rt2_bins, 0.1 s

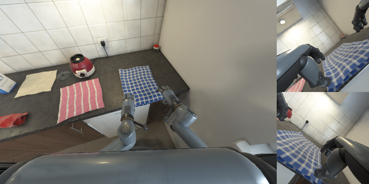R 463 -166 973, 57 19 -80, 76 24 60, 55, tips 17 11 124, 27 82 125, 6 82 125, -16 83 121. L 412 33 975, 61 2 -80, -80 -2 -61, 55, tips 16 -11 123, 27 -83 124, 6 -83 124, -16 -83 121. Base. Head -2 55. Camera 122 -4 1511, 57 -2 -82, -3 -100 0

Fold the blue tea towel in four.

0 127 128 120 129 122 128 110 128 128 128 128 128 128 128 128 128 128 128 128 128 128 119 128 123 127 107 128 128 128 128 128 128 128 128 128 128 128 128 128 128 128 128 128
